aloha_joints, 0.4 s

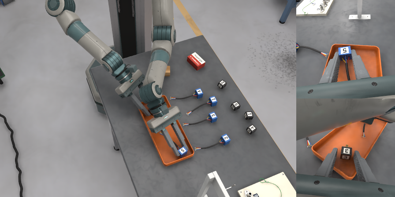R joints 51 -18 -86 51 -124 27 -7, 564 426 23, 21 76 -61, 97 -26 1, 46. L joints 22 15 9 77 151 66 52, 692 607 23, 40 68 -62, 86 -51 0, 31. Torso joints 854. Camera 1205 690 1181, -50 -22 -84, -40 92 0
[0.390, 0.260, 0.155, 1.347, 2.636, 1.160, 0.904, 0.24, 0.884, -0.318, -1.506, 0.884, -2.169, 0.467, -0.125, 0.36, 0.854]

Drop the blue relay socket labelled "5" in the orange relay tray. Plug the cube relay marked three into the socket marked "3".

[0.388, 0.258, 0.154, 1.345, 2.633, 1.157, 0.907, 0.36, 0.892, -0.293, -1.495, 0.946, -2.212, 0.499, -0.073, 0.36, 0.854]
